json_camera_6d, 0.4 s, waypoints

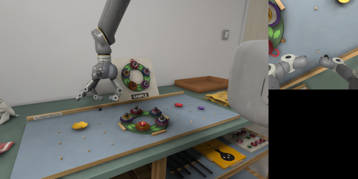R -129 48 738, 0 97 26, -99 -3 12, 23, tips 0 -24 158, 30 125 157, 0 22 160, -30 125 157. Base. Camera 327, 0 -96 -27
{"arm": {"position": [-0.129, 0.048, 0.738], "rotation": [-0.124, 0.256, -0.959, -0.992, -0.030, 0.121], "gripper": 0.023, "thumb": [0.000, -0.024, 0.158], "index": [0.030, 0.125, 0.157], "middle": [0.000, 0.022, 0.160], "ring": [-0.030, 0.125, 0.157]}, "base": [0.000, 0.000, 0.000]}

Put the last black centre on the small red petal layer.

{"arm": {"position": [-0.166, 0.061, 0.775], "rotation": [0.256, 0.253, -0.933, -0.967, 0.067, -0.248], "gripper": 0.024, "thumb": [0.000, -0.024, 0.158], "index": [0.030, 0.125, 0.157], "middle": [0.000, 0.023, 0.161], "ring": [-0.030, 0.125, 0.157]}, "base": [0.000, 0.000, 0.000]}
